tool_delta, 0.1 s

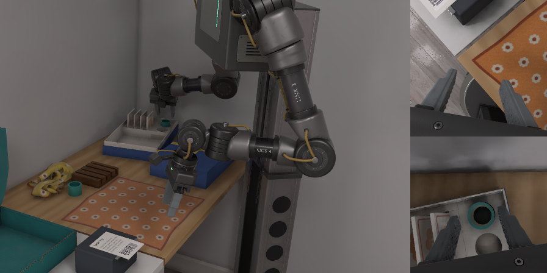R -120 701 2051, 8 88 47, 98 0 -17, 53. L -49 668 1189, -24 97 -6, -25 0 97, 60. Base. Camera 1560, 3 36 93, 100 -7 0

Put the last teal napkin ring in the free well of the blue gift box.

R479492467503496488507 L500500500 B500500500
